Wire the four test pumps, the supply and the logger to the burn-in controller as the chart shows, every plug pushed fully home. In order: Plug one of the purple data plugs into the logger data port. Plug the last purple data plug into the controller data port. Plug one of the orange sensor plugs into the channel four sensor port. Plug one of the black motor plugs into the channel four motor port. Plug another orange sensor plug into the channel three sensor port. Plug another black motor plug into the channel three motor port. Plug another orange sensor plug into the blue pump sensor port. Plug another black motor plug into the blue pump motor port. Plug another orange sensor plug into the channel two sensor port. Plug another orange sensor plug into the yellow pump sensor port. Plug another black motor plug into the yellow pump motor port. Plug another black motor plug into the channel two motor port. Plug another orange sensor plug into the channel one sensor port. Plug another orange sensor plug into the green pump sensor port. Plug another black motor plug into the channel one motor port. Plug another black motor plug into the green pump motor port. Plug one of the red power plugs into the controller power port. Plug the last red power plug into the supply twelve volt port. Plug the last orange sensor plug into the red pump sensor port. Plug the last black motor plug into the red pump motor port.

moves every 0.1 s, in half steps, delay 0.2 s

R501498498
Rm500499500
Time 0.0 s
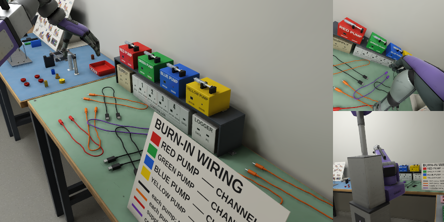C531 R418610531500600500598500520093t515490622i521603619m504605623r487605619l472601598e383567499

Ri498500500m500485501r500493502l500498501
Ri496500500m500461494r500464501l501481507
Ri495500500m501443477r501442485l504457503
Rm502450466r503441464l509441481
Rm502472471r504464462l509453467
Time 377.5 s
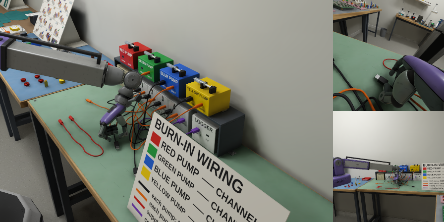C531 R446683496516595472410502457010t518527604i517568605m507536587r492531578l482532570e438630524

hold
Rt500503500i500498501
Rt500505500i500497501
hold
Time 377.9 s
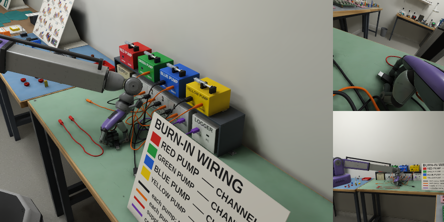C531 R446687495516595472410502457009t518527604i518567603m507536587r492531578l482532570e438634524

Ri500497501
Rt499503500i500497501
Ri500497501
R500506500t499503501i500497501
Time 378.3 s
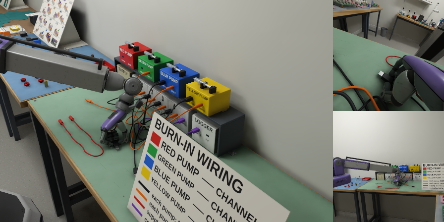C531 R446687495516595472410502457004t518531604i518564603m507536587r492531578l482532570e438634524

Ri500497501
Rt500501499i500499500
Rt500505497i501495498m500499496r500499496l501499498
Rt501510495i502491495m500498496l502499496
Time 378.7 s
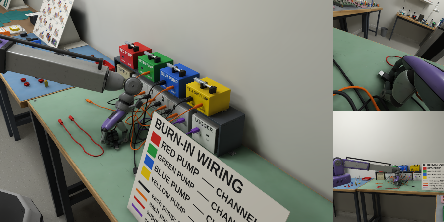C531 R447687495516595472410503457001t518533604i518562604m507536587r492531578l482532570e438633524

Rt501510495i502490495m500498496r500499496
Rt501511495i502490495m500498496r500499496l502500496
Rm500498496r500499496l501499496
Rm500499496r500499496l501499496
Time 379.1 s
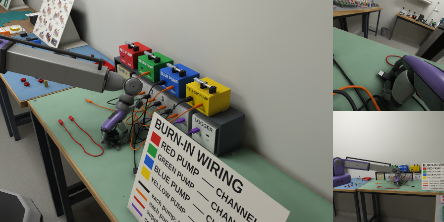C531 R447688495516595472410503457000t518534603i519561602m507534583r492530575l483531566e438634524

Rm500499496r500499496l501499496
Ri501489495m500499496r500499496l501500496
Rm500499496r500499496
Rm500499496r500499496
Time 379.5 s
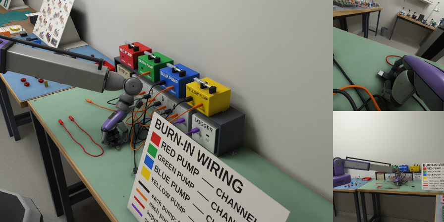C531 R447688495516595472410503457000t519535603i520561603m507533577r492529570l484530561e438634524

R496502498t500513493i501487493m500500496r500500496l500501499
R482488496t501517490i502483490l500501499
R463470494t501518489i502483489m500501498
R439450507500498500500t502517490i502484490m500500498r500500497
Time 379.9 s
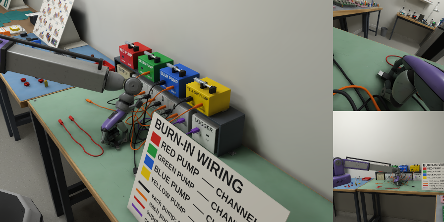C531 R446687495516595472410503457000t518535604i520560603m507532572r492528566l483531557e437633524

R426438525500496500500t502513493i501488494m500500498r500500497l500500499
R436430548500486500500t502509495i500492496
R458432558500476500500t503511494i502490495
R482442558498466499500t503513492i503488493l501500501
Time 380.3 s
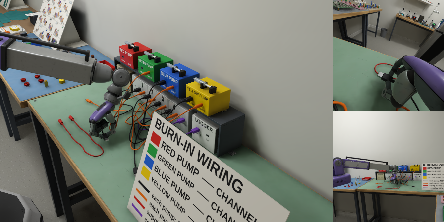C531 R435678498517595472411503455000t517535604i519560604m507532570r492528564l483531556e427626525

R500456548498462499500t503515490i503486491
R512466541498460499500t502511494i499489494l501500500
R515470538500460500500t501509495i498491495
R515472538501460498500l500500501
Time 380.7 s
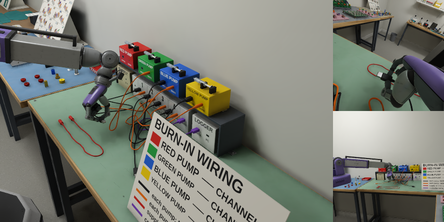C531 R432667509524594476424503435000t518535604i520560604m507532570r492528564l483531556e416616537

R515472538501458498500
R516472542499458497500
R516470547499460497500
R516468551500460496500
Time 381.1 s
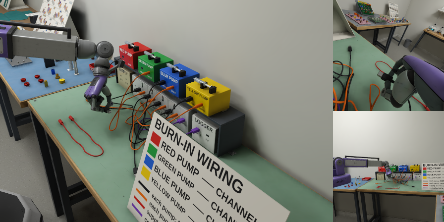C531 R436662517530594484445503417000t518535604i519560604m507532570r492528563l483531556e410611545

R515466553502460496500
R514466555502458496500
R513468557502458496500
R512468554502460496500t502510494
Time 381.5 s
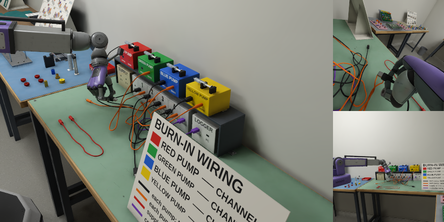C531 R440656528535594493470504405000t518535604i519560604m507532570r492528563l483531556e404606552

R513468552503460495500t502512493i502489494
R511468547503460493500t502510494i502490495
R509468546502460490500
R508468544504460486500t501513493i502489494
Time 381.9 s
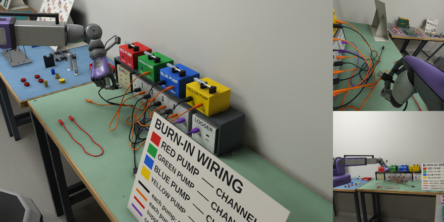C531 R443650539538593504498505400000t518535604i519560604m507532570r492528563l483531556e398601558

R507470541503462484500t501515491i503487492
R506470538506464483500t501516490i503485491
R506470538507464481500t503518488i504484489
R509472542508462484500t503520487i504482488
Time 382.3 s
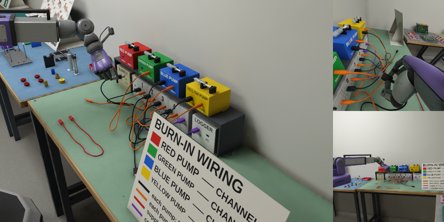C531 R445644549543589516525506403000t518535604i519560604m507532570r492528563l483531556e390597559

R517478545506462487500
R533494548501466498500
R543512551494472513500i504483489
R544526543487480523500
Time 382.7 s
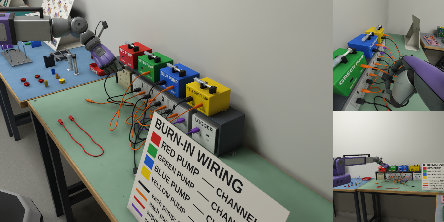C531 R448639558545584531549506413000t518535604i519559603m507532569r492528563l483531556e385595558

R537530530483488527500t502518488i503485490
R524526515485494524500t502514492i502489494l501500500
R514518509488496516500t501510494i501493496
R505510503494498508500
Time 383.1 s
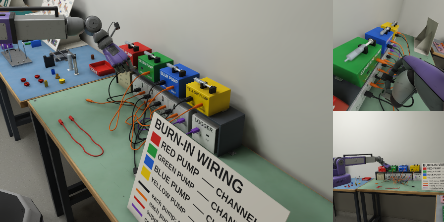C531 R455644566528592527558506419000t518535604i519560604m507532569r492528563l483531556e397596564

hold
Ri502491496
hold
hold
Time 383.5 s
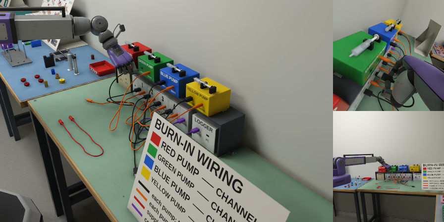C531 R456647567522595524559506419000t518535604i519561604m507532569r492528563l483531556e402597567

hold
hold
R512496508499504502500
R526496516497508503500
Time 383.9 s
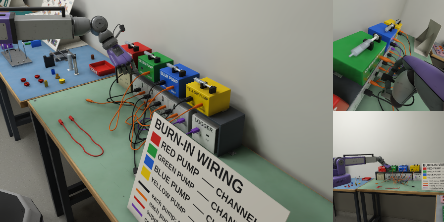C531 R456647567522595524559506419000t518535604i519561605m507532569r492528563l483531556e402597567

R526496516497508503500
R517498510499504502500
R506498505503504503500
R504498502505504503500
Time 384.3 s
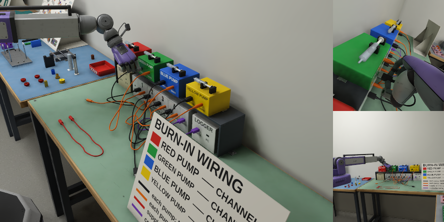C531 R460647570521595521555506417000t518535604i519561605m507532569r492528563l483531556e407596571

R504498502505504503500t503511494i501489493l500500501
Rt504513493i502487492
Rt504515491i503486491
Rt504517490i503485490l501500501
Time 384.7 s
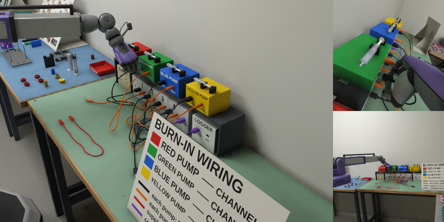C531 R461646570520595523553509416000t517535604i519561604m507532569r492528563l483531556e409596571

Rt504519489i503483489
Rt505520488i503482488
R500500500
R495500497
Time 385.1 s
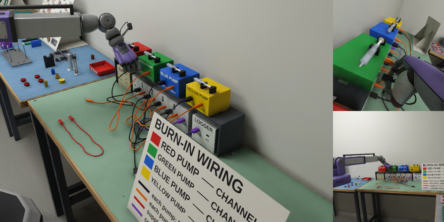C531 R461646570520595523553509416000t517535604i519560603m507532569r492528563l483531556e409595571

R494500495
R495500496497500501500
R497498497494500504500t503516490i503487492
R496498498493502506500t502512493i502491496m500500499r499500498l500500499
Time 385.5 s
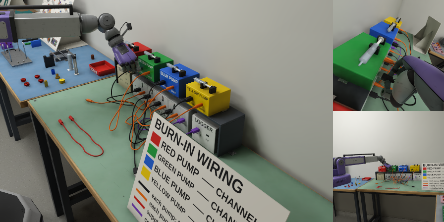C531 R460647570520595523553509416000t519535604i519559603m507532569r492528563l483531556e409595571

R498496499494502504500t501510494i501493497r499500499
R502498501l501500501
R504498502m500500501
R505498503
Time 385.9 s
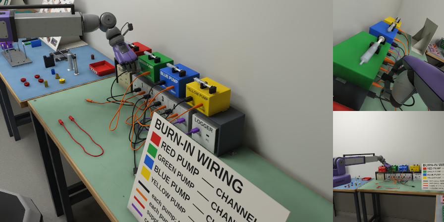C531 R460647570518597519552507415000t519535604i519560604m507532569r492528563l483531555e410595573

R505498503502502501500t502512493i502489494
R505500503505504504500t503513492i503487492
R505500503505504504500t503515491i503486491
Rt503517490i503484490
